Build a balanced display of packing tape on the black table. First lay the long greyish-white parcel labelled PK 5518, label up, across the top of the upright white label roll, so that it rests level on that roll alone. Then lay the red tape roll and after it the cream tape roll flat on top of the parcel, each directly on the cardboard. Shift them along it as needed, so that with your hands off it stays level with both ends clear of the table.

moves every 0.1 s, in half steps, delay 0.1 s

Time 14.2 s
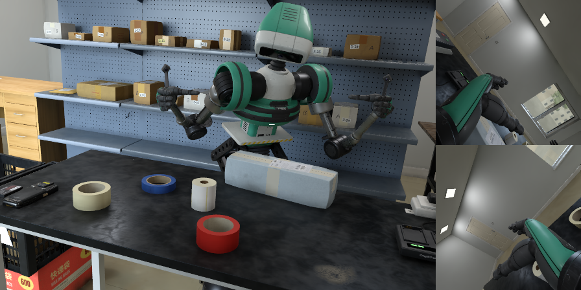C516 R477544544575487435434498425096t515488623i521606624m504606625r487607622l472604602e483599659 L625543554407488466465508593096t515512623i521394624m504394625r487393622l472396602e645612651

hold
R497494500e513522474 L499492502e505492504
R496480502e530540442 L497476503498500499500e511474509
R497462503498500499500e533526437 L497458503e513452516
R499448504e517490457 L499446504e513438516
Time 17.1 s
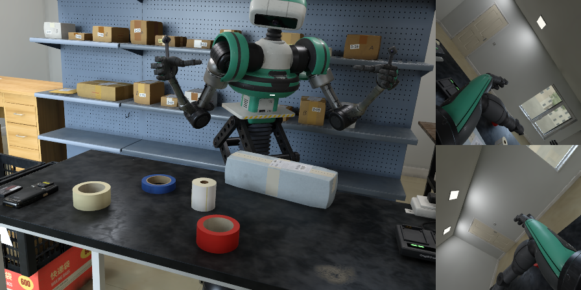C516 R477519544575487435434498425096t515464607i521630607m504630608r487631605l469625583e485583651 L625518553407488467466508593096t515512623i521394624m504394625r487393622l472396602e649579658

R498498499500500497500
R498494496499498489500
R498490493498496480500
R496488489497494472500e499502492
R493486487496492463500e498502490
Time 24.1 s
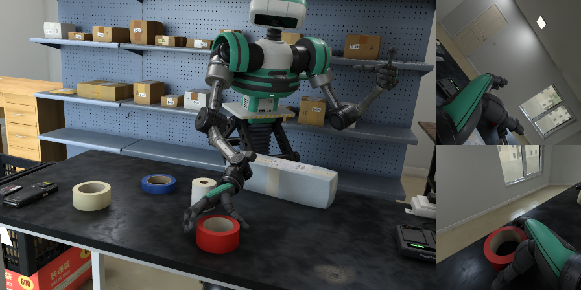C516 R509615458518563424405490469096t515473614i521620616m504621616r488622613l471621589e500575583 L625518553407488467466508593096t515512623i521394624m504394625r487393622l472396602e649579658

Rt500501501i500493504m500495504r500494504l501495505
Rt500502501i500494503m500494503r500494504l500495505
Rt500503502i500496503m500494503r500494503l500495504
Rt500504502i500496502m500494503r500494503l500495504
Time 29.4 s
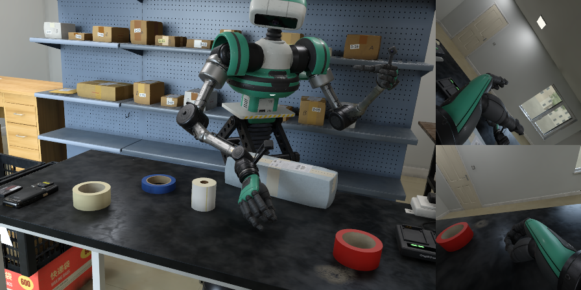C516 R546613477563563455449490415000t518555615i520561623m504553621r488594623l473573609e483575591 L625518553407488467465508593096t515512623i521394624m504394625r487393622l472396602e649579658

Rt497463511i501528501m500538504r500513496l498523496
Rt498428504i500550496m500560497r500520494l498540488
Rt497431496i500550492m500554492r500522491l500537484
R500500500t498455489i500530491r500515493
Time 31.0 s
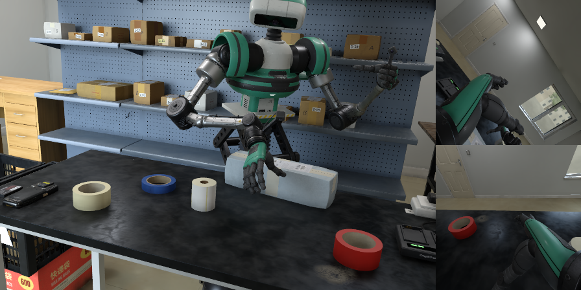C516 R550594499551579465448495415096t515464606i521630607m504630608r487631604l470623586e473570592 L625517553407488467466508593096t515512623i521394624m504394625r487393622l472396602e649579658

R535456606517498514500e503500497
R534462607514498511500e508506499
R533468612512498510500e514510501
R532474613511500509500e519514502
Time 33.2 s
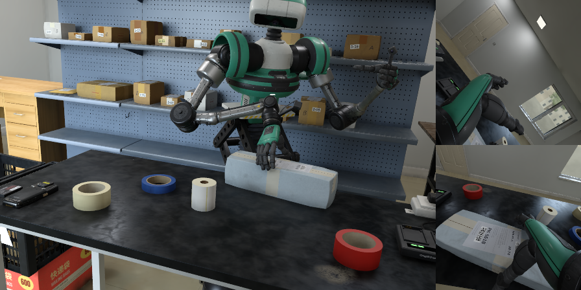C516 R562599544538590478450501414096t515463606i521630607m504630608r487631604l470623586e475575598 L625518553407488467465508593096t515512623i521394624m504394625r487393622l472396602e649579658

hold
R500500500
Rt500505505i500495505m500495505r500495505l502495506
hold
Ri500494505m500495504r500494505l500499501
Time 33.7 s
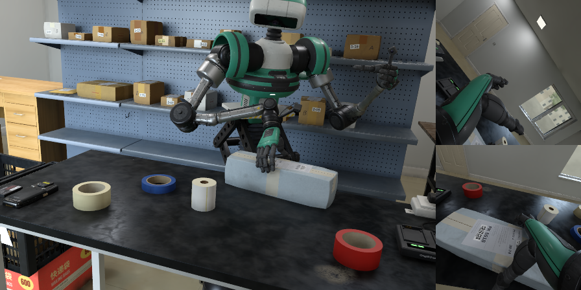C516 R562600544538590478449501414096t515466609i521627610m504628611r487629607l471621588e475575598 L625518553407488467466508593096t515512623i521394624m504394625r487393622l472396602e649579658

Rt500503503i500493505m500494504r500493505
Rt500503502i500493505m500495504r500493505
Rt500503502i500494504m500495504r500494504
Rt500503502i500494504m500495504r500495504
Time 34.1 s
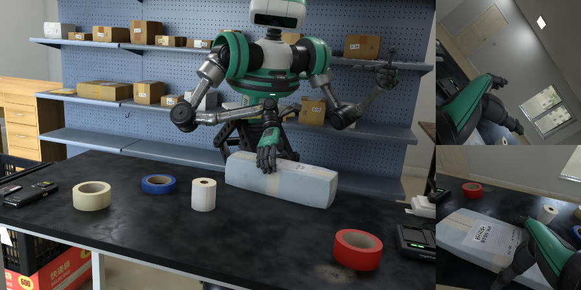C516 R562600544538590478450501414096t515470613i521619616m504621616r488620613l471620589e475575598 L625518553407488467466508593096t515512623i521394624m504394625r487393622l472396602e649579658

Rt500503502i500495504m500495504r500495503
Rt500503502i500499501m500495504r500499500
Rt500504502i500500499m500494503r500500499
Rt500504503m500494504r500501499
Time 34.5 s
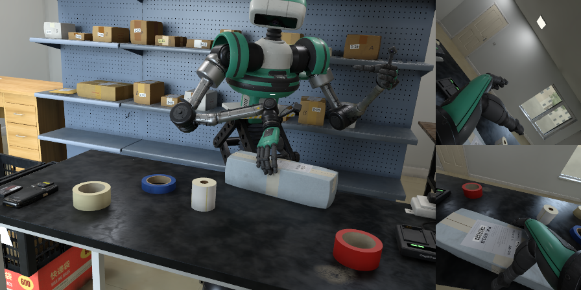C516 R562600543538590478449500414096t515475615i521616619m504615621r488617615l471620589e475575598 L625518553407488467466508593096t515512623i521394624m504394625r487393622l472396602e649579658

Rt500504502m500499500
Rt500504502r500501500
Rt500504502i500501500
hold
hold
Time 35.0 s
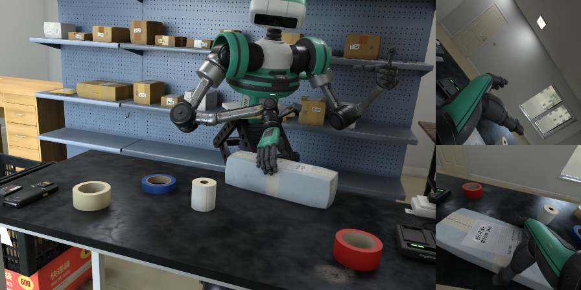C516 R562600544538590478450501414096t515481619i521617617m504615621r488619615l471621589e475575598 L625518553407488467466508593096t515512623i521394624m504394625r487393622l472396602e649579658

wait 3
Rt500503501i500495502m500496501r500498501l500499501
Rt501516504i499488504m500493501r500497501l500498502
Rt501530505i499482506m500489502r500495502
Rt501531504i499483505m500489502r500496502l500498502
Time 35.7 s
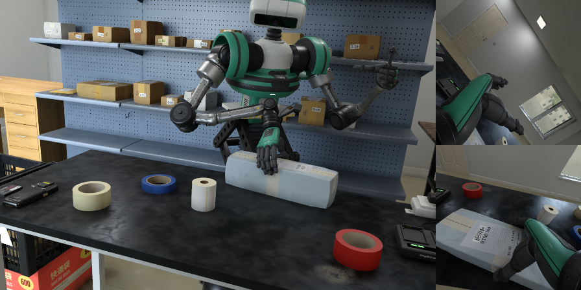C516 R562600543538590478450501414096t515491622i521611620m504611622r488616616l472618591e475575598 L625518553407488467466508593096t515512623i521394624m504394625r487393622l472396602e649579658

R500500503501500498500i499484505m500490502l500498502
Rm500490502r500497501
Rt501526503i500483505m500489502r500497501l500498502
Rt500527502i500482505m500488502
Rr500499501
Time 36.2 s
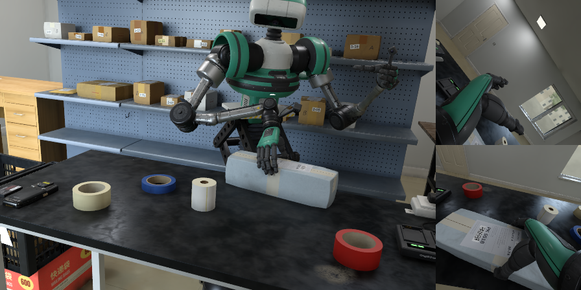C516 R562600544538590478450501414096t516492622i521611620m504610622r488613617l472618592e475575598 L625518553407488467466508593096t515512623i521394624m504394625r487393622l472396602e649579658

hold
R502500501
R497490497501502498500
R489476494501504498500t500528502r500497501
R471454482501506498500
R452434471498506499500
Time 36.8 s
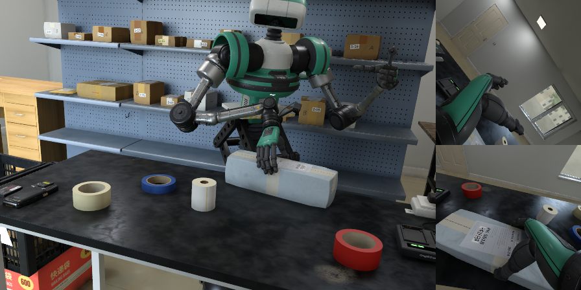C516 R560598543538590479448501414096t515491622i521609621m504609623r488612618l472617592e474574598 L625518553407488467465508593096t515512623i521394624m504394625r487393622l472396602e649579658

R432426463500506500500
R423432458500508500500e449454490
R419442454500508500500e444450496
R417448453499508502500e445450504
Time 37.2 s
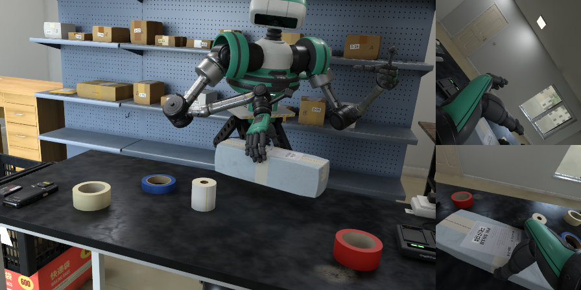C516 R547585535537590477444502417096t515491622i521609621m504609623r488612618l472617593e465566596 L625518553407488467466508593096t515512623i521394624m504394625r487393622l472396602e649579658

R414452453499508502500e447454514
R411456454499508502500e452458521
R409464454500508500500e460468527
R408470451500510500500e472482529
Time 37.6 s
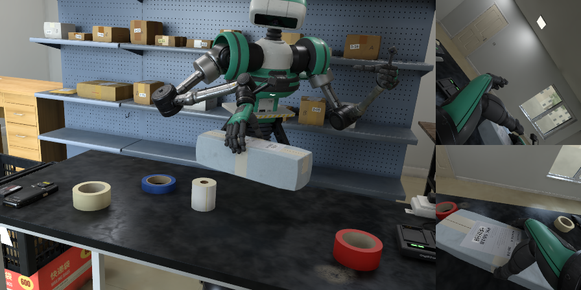C516 R529577525536590475440502420096t515491623i521610621m504609623r488612618l472617593e455558600 L625518553407488467466508593096t515512623i521394624m504394625r487393622l472396602e649579658

R407478450497510500500e480492530
R408486451499508502500e486498530
R413494455499506502500t501530502m501489502r500500501l499499501e491502526
R425500459499506502500e495504519
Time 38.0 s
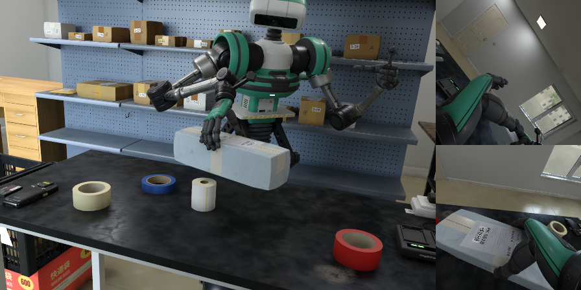C516 R511574515535590473436502423096t515491623i521610621m504609623r488612618l472617593e453557606 L625518553407488467466508593096t515512623i521394624m504394625r487393622l472396602e649579658

R443508472e497504513
R460508480i500484504r500496501e500504510
R478506490e499502507
R489502494e500500503
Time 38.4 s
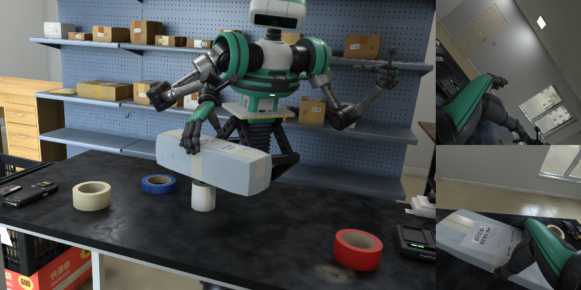C516 R500576509534590472435501424096t515491623i521610621m504609623r488612618l471617593e452558608 L625518553407488467466508593096t515512623i521394624m504394625r487393622l472396602e649579658

R497500500r500499500e499500502
hold
R499496502
hold
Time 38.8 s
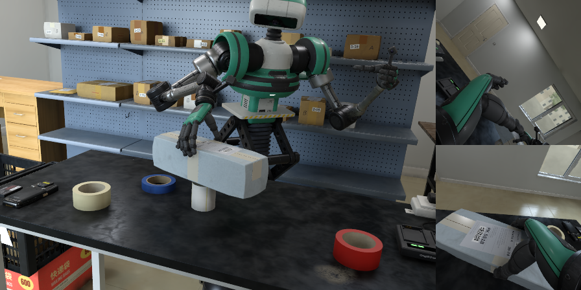C516 R499577508534590472434501425096t515491623i521610621m504609623r487611618l471617593e452558609 L625518553407488467466508593096t515512623i521394624m504394625r487393622l472396602e649579658

Rt500530501r501500500l499500500
R500498500
R500500500
R500502497
R498504496
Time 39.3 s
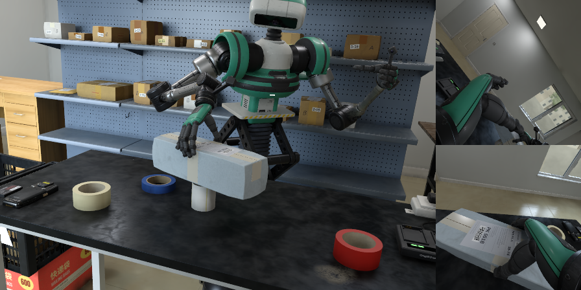C516 R499578508533590472434501425096t516492623i521611620m504610623r488612618l471617593e452558609 L625518553407488467466508593096t515512623i521394624m504394625r487393622l472396602e649579658

R498504496
R500502500t499529501i500482504r499499501l501500500
R502502501
R502502501
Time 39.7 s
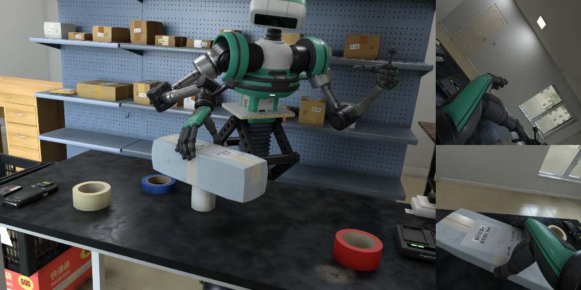C516 R499579507534590472434501425096t516492623i521610620m504610623r488613618l472617592e452558609 L625518553407488467466508593096t515512623i521394624m504394625r487393622l472396602e649579658

R500502500t499529501i500482505r500497501l500501499
R499502502
R499502502
R500504503t499529501l500498502
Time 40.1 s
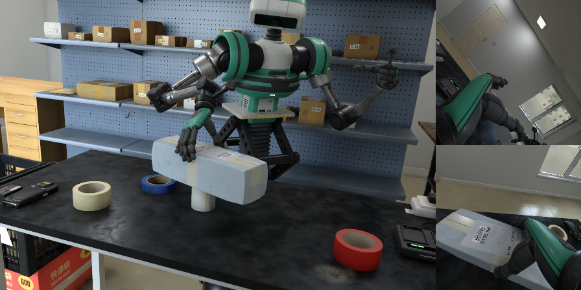C516 R499580507533590472434501425096t515492623i521611620m504610623r488612618l472618592e453559609 L625518553407488467466508593096t515512623i521394624m504394625r487393622l472396602e649579658

R500506503
R499496502
hold
hold
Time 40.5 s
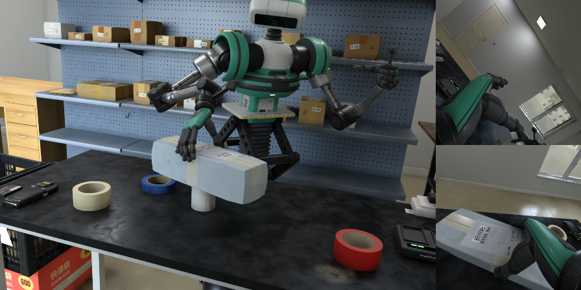C516 R499580507533590472434500425096t515492623i521611620m504610623r488612618l472617593e453559609 L625518553407488467465508593096t515512623i521394624m504394625r487393622l472396602e649579658

hold
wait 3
R500502500t498521502i500486504m501491501r500499501
Rt499507502i500495502m500497501r500499500
R502502501501500498500t500499500i500501500m500501500r500500499l500501500
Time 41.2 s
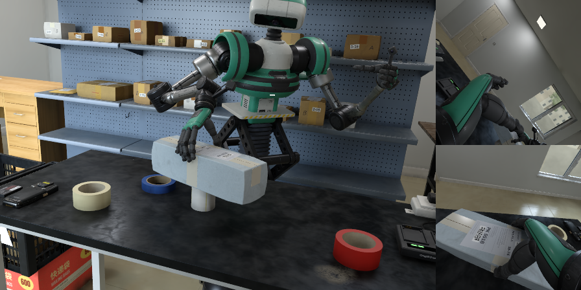C516 R499580507533590472434500425096t515491623i521611620m504610623r488613618l472617593e453559609 L625518553407488467466508593096t515512623i521394624m504394625r487393622l472396602e649579658

Ri500502499m500502499r500501499l500501499
Rt501500500i500502498m500502498r500503499l500502498
Rt501500500i500502498m500502498r500503498l499503497
Rt501496500i500506496m500505497r500506496l499503497
Rt500487494i500513491m500510493r500509494l498506493
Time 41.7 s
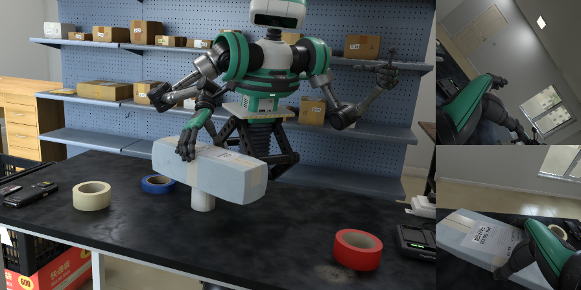C516 R499581507533590472434501424096t515488622i521614618m504614621r488615616l471619590e453559609 L625518553407488467465508593096t515512623i521394624m504394625r487393622l472396602e649579658

Rt500481489i500514490m500511492r500512491l498505493
Rt502485490l498505494
Rt499495496i500503498m500502499r500504497l499502497
Rt499502500i500498501m500498501r500499501
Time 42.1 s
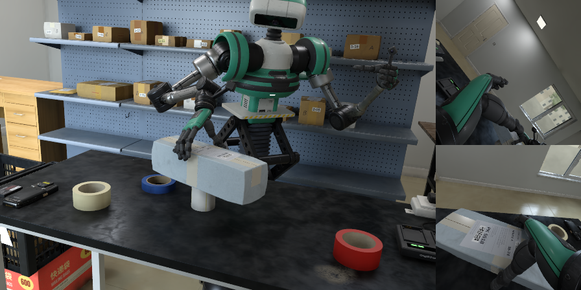C516 R499581507534590472434501425096t517469612i521629608m504625613r488628607l469624584e453559609 L625518553407488467466508593096t515512623i521394624m504394625r487393622l472396602e649579658

Rt499503502i500496503m500496503r500497503
Rt500502501i500496503r500496504l500500501
Ri500496503r500496504l501498503
Rt499500500i500496504
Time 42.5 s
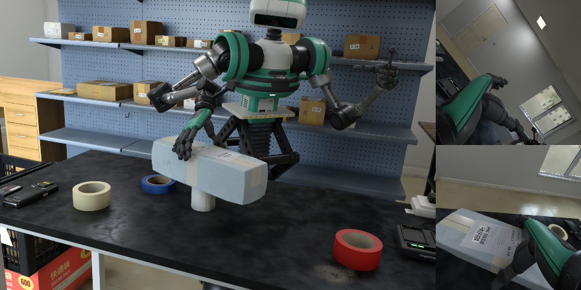C516 R499581507534590472434501425096t515472614i521625611m504621616r488625610l469625584e453559609 L625518553407488467466508593096t515512623i521394624m504394625r487393622l472396602e649579658

Rt500499500i500497503l501497504
Rt500499500i500498502l501497504
R500496497498500499500t500492493i500507494m500509493r499507493l499503497
R503490493495500496500i500508493m500509492
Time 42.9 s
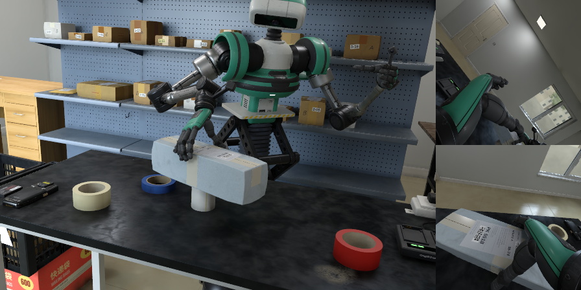C516 R499581507534590472434501425096t515472614i521621614m504621616r488623612l471621588e453559609 L625518553407488467466508593096t515512623i521394624m504394625r487393622l472396602e649579658

R516484477492498494500i500507494r500507494
R535476454488498493500t500498497
R555474436485496490500
R569474427485496490500
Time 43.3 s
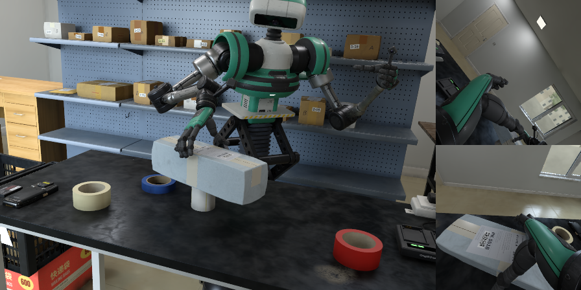C516 R504577501538586467435499424096t515464607i521630607m504630608r488631605l469625583e455558602 L625517554407488467465508593096t515512623i521394624m504394625r487393622l472396602e649579658

R579480428489498491500
R587480431491500492500
R592482438491498492500
R595484440492498494500
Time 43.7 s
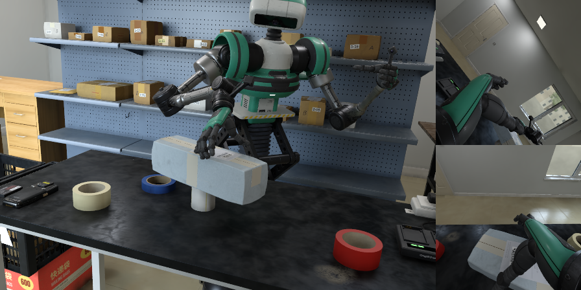C516 R520573486544581462437498423096t515464606i521630607m504630608r488631605l469625583e466560587 L625518553407488467465508593096t515512623i521394624m504394625r487393622l472396602e649579658

R598488443492498494500
R603490447491498495500e587510444
R604494451491498495500
R604496451491498492500
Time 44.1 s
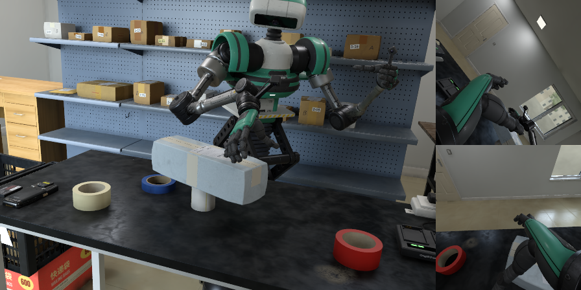C516 R540570475547578459438496422096t515464606i521630607m504630608r488631605l469625583e483563576 L625518553407488467465508593096t515512623i521394624m504394625r487393622l472396602e649579658

R604502451489498491500
R603508452488496490500
R603514452486496489500
R600520453484496487500
